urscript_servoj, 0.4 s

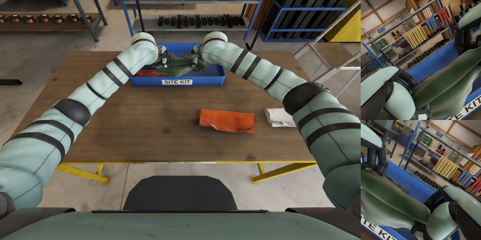R joints 68 33 -54 80 56 -70 85, 641 -47 156, 16 27 -95, 99 -1 16, 0, tips 14 32 90, 15 48 91, 5 38 53. L joints 59 27 -39 82 50 -78 78, 639 57 157, 18 -27 -95, -98 -2 -18, 3, tips 12 -27 92, 15 -48 91, 6 -38 50. Torso joints 305. Base. Head 0 55. Camera 101 1 559, 52 0 -86, 0 -100 0
servoj([1.1827, 0.5783, -0.9442, 1.4029, 0.9768, -1.2146, 1.4908]) # right
rq_move(255) # right
set_thumb([0.014, 0.032, 0.090]) # right
set_index([0.015, 0.048, 0.091]) # right
set_middle([0.005, 0.038, 0.053]) # right
servoj([1.0359, 0.4671, -0.6815, 1.4297, 0.8695, -1.3567, 1.3669]) # left
rq_move(245) # left
set_thumb([0.012, -0.027, 0.092]) # left
set_index([0.015, -0.048, 0.091]) # left
set_middle([0.006, -0.038, 0.050]) # left
set_torso([0.305])
set_base([0.000, 0.000, 0.0000])
set_head([0.0001, 0.9593])

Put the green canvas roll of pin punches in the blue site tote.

servoj([1.1824, 0.5790, -0.9446, 1.4076, 0.9743, -1.2184, 1.4953]) # right
set_thumb([0.017, 0.046, 0.081]) # right
set_index([0.018, 0.035, 0.083]) # right
set_middle([0.006, 0.038, 0.054]) # right
servoj([1.0366, 0.4678, -0.6794, 1.4346, 0.8729, -1.3628, 1.3720]) # left
rq_move(253) # left
set_thumb([0.017, -0.047, 0.080]) # left
set_index([0.018, -0.036, 0.083]) # left
set_middle([0.006, -0.038, 0.052]) # left
set_base([0.006, -0.014, 0.0016])
